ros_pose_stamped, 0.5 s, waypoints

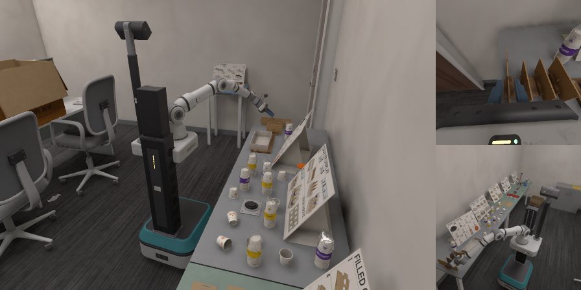R 716 -513 885, 7 -79 -61, -100 -9 0, 25. Base. Camera -1352 -864 1606, 84 33 -43, 37 -93 -1
pose: {position: {x: 0.7165, y: -0.5134, z: 0.8847}, orientation: {x: 0.664, y: -0.605, z: 0.325, w: 0.297}}
gripper: {position: 0.0255}
base: {forward: 0.0000, left: 0.0000, turn_left: 0.000}

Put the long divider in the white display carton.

pose: {position: {x: 0.7201, y: -0.5454, z: 0.8524}, orientation: {x: 0.662, y: -0.605, z: 0.326, w: 0.299}}
gripper: {position: 0.0155}
